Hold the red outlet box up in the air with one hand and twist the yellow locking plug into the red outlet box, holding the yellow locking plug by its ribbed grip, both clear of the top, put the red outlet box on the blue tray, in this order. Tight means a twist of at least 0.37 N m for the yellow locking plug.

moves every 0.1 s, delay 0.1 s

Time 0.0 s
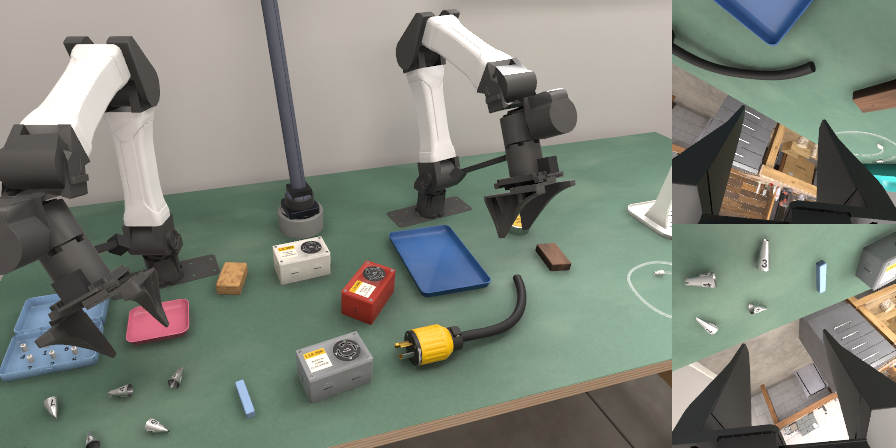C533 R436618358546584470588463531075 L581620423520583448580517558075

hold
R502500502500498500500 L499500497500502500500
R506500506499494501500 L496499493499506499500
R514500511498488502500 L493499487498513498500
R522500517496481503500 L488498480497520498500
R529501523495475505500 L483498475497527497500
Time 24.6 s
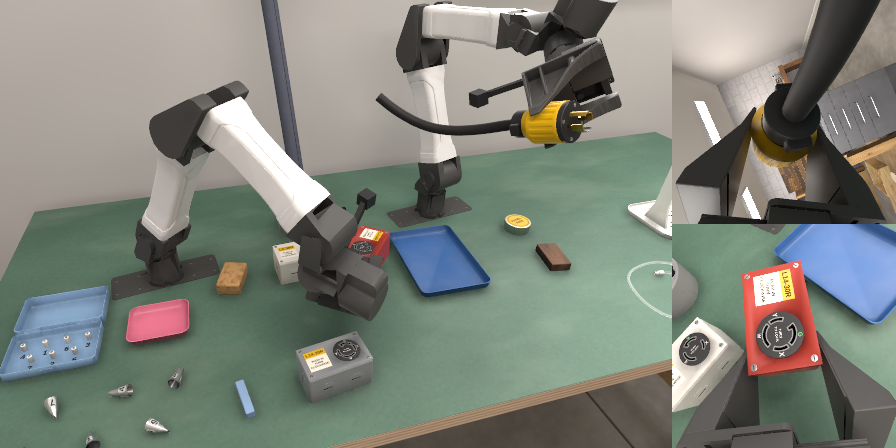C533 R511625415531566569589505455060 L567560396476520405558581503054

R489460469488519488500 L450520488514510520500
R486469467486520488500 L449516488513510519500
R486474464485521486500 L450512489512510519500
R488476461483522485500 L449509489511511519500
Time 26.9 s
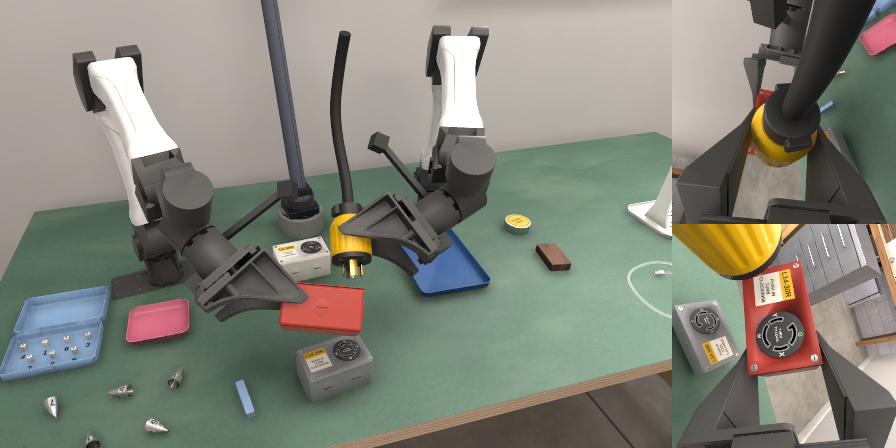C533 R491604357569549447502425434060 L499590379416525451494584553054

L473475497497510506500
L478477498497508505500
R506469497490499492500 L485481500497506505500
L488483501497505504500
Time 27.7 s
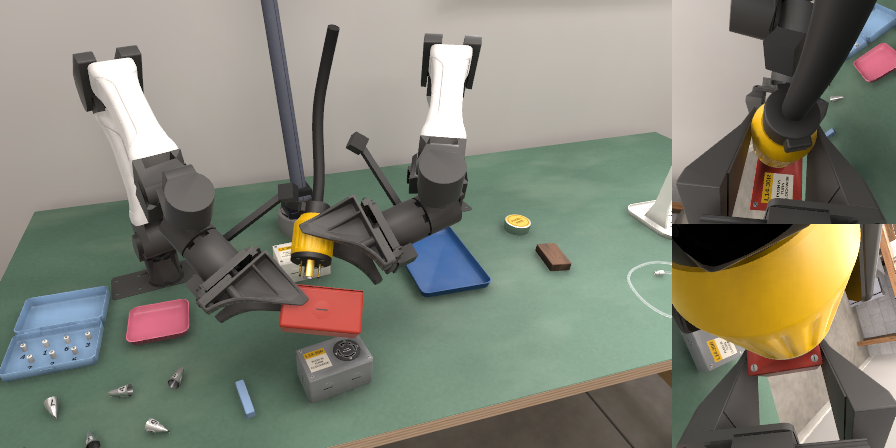C533 R491605358569550448503426433060 L487587377410521462496584555054

hold
L497485503498502502500
L497487504499500501500
L497490501501500501500
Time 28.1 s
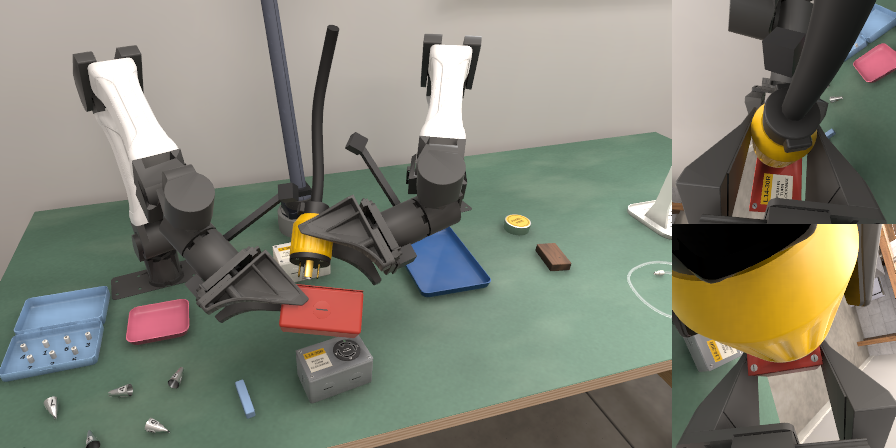C533 R491605358569550448503426433060 L487587377410522462497583555054

L496491499501499501500
L496489499500500502500
hold
hold
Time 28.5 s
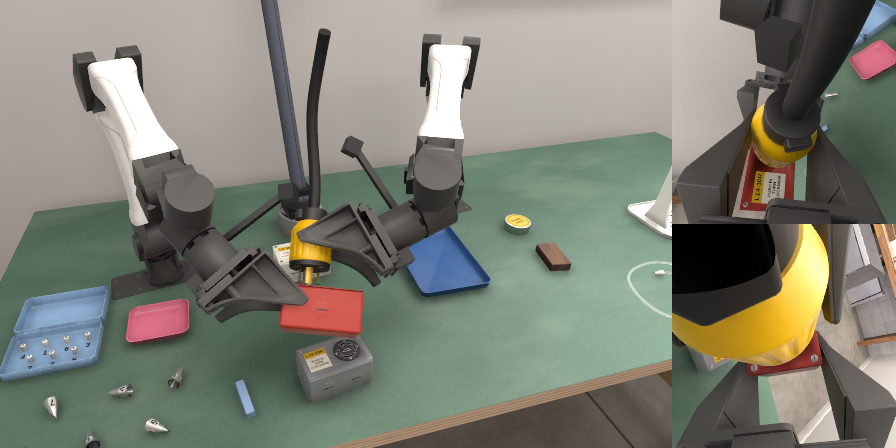C533 R491605358569550448503426433060 L487589377411525461497581559054

L497486500496501502500
L497487499495501501500
L497487498496500501500
L496487496497499502500
L499488493495501505500
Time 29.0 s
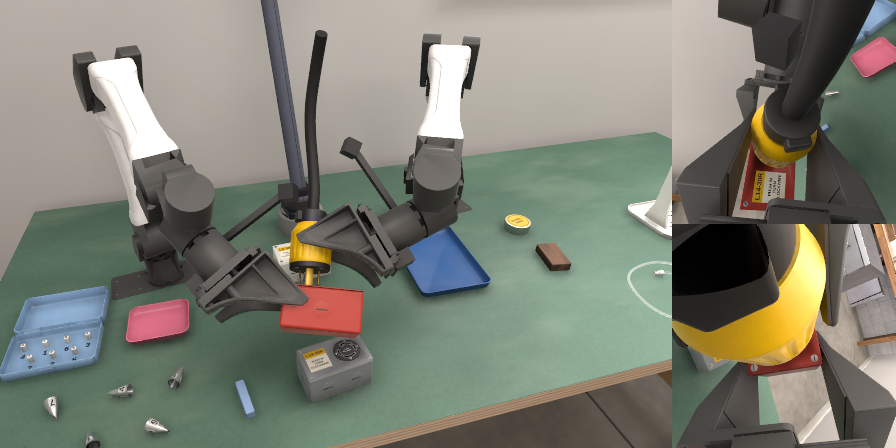C533 R491605358569550448503426433060 L487590376412526460498581558054

L504488492493505508500
L503488495
hold
L501483499496502504500
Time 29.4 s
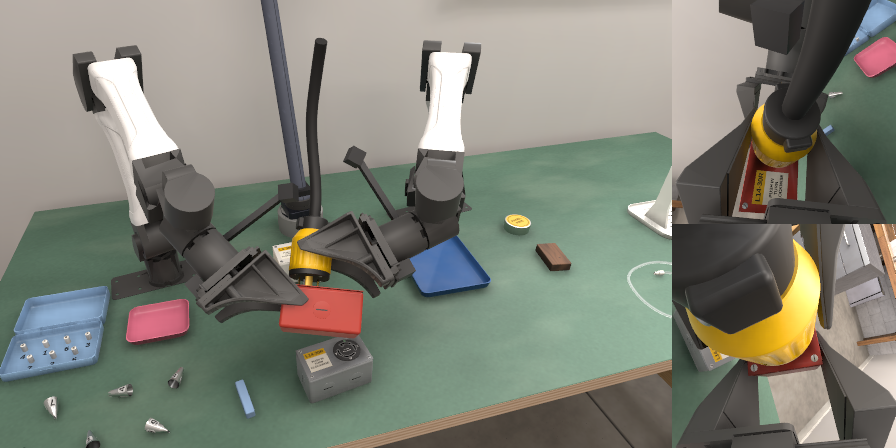C533 R491605358569550448503426433060 L488591374410522461496583556054

hold
hold
hold
R510461500489496490500 L502491492497498502500
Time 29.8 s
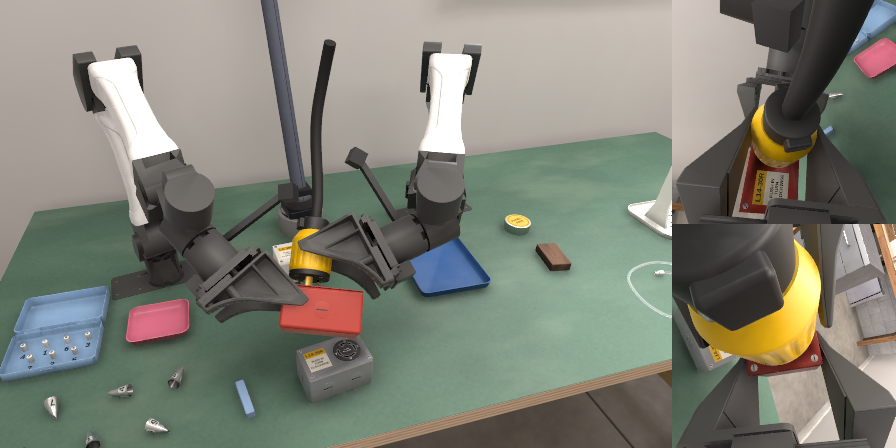C533 R491605358569550448503426433060 L488591374410521462496583556054

R514454505487492487500 L504499485498495501500
R519443513485488483500 L509509477501490499500
R525429523483482479500 L514521468503485496500
R531416534481476475500 L520535459506480493500
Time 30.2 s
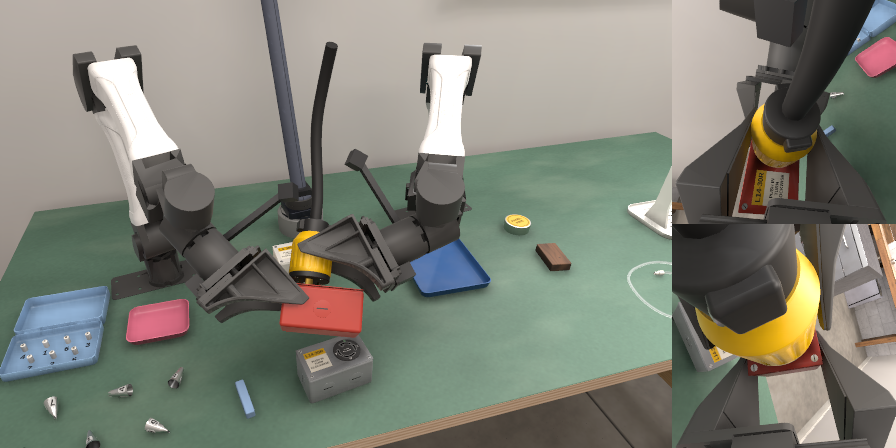C533 R491604358570549448503425434060 L488592373411521461495583556054

R535404545479470472500 L527548450508475490500
R538392556476464469500 L534561443510470487500
R540382568474458466500 L541574436513465485500
R540372580472453463500 L549587430516461482500
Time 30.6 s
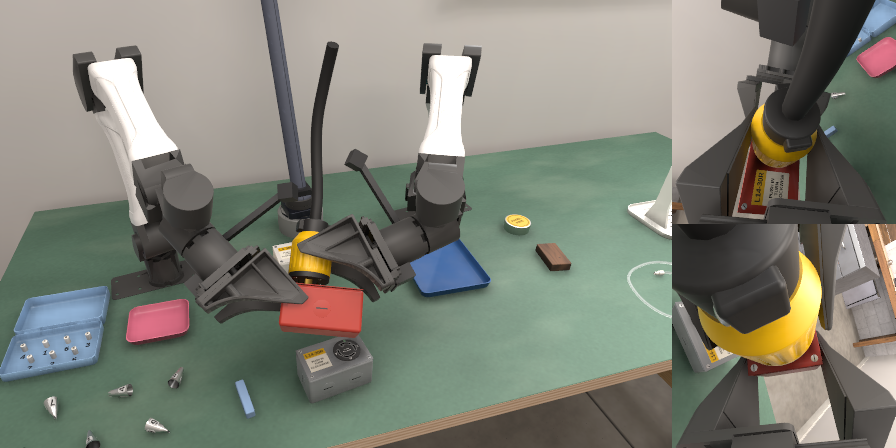C533 R492603358571547448503424435060 L488593372411522460495583556054

R541364590470448460500 L556598425517457479500
R539365591469448461490 L557597429518457479500
R539365591469448462490
R539366591469448462490
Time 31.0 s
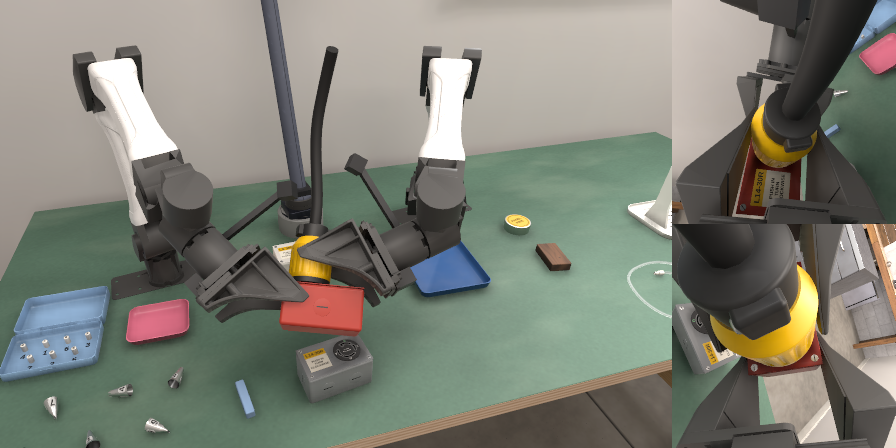C533 R492602359573545448502424435060 L488594370412522459495583556054

L557597431519456479500
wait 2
R539377581472453465500 L547584437515465476500
R537389570475459469500 L538571444510474474500
R535401560477464473500 L531560451506482473500
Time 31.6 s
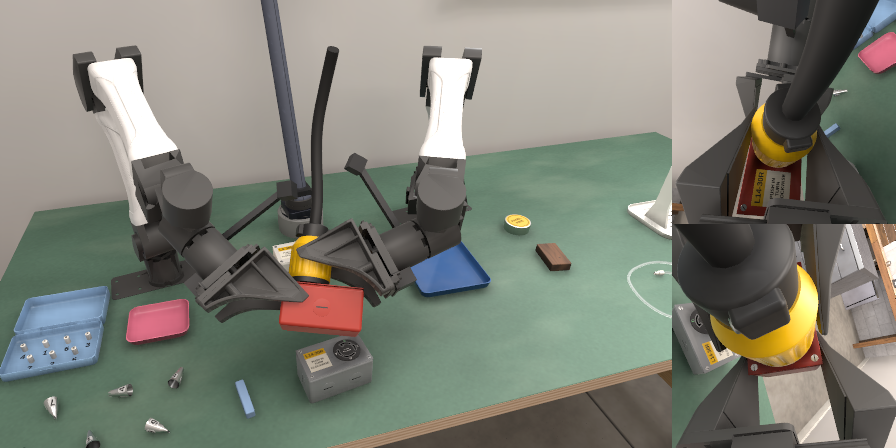C533 R492602358572546448501424435060 L488594370411524461498583556054

R533413550479469476500 L524549459502488474500
R530425541482474480500 L516537469499493475500
R527436533485478483500 L510527478497497477500
R525444528487481485500 L506520484496498481500
